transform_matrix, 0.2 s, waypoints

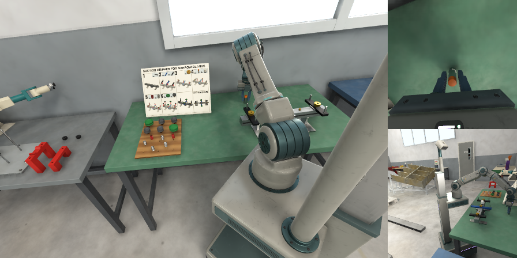R 443 -506 833, 0 0 -100, -84 -54 0, 27. Base. Camera -33 451 1451, 56 -54 -63, -74 -66 -9
matrix: 0.536 -0.844 0.002 0.443 -0.844 -0.536 -0.003 -0.506 0.003 0.000 -1.000 0.833; gripper: 0.027
base: 0.000 0.000 0.000

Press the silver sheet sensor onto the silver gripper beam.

matrix: 0.536 -0.844 0.002 0.444 -0.844 -0.536 -0.003 -0.506 0.004 0.000 -1.000 0.833; gripper: 0.000
